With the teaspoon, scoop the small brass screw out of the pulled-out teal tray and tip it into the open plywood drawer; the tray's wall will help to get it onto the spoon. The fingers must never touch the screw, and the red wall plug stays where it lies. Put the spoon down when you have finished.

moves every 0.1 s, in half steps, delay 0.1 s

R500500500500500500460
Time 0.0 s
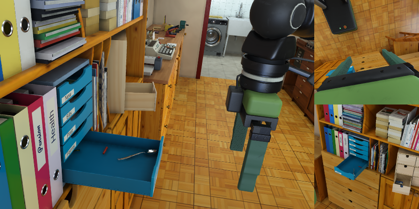C523 R543575355500600500487500401110e564508369

R497500505500500500460
R492500516501498503460
R480500537499494504460
R466500562500490507460
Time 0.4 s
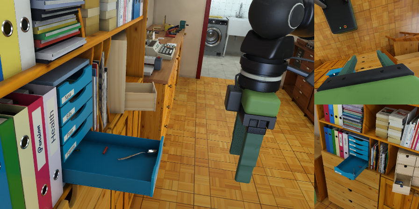C523 R542575357499600500488500401059e564508371

R453498586501486510471
R442498606501484513500
R434498617502482516500
R431496622502480516500
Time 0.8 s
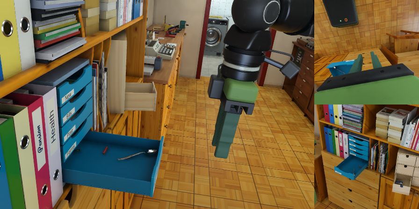C523 R533575372493600499497499400030e560508384

R430496624501480517500
R429494626501480517500
R427494625501480517500
R427492625501478517500
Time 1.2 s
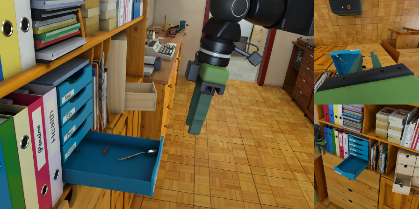C523 R522574392484599498508499400030e556508401

R427492622500478519500
R427490622500478519500
R428488620500478519500
R428488620497478519500
